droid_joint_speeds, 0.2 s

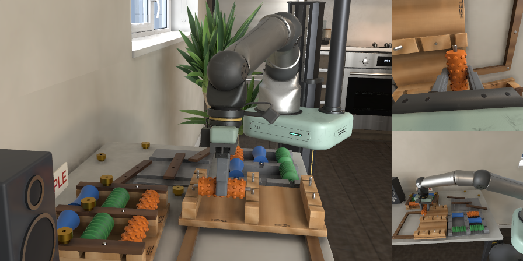R joints -29 67 -30 43 31 68 67, 744 239 86, 12 7 -99, 86 49 14, 38. Torso joints 479. Base. Camera 1411 676 409, -77 -58 -26, -61 80 2

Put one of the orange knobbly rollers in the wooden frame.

[0.00, 0.01, 0.01, 0.05, 0.00, -0.05, -0.02, 0.75, 0.000, 0.000, 0.000, 0.00]
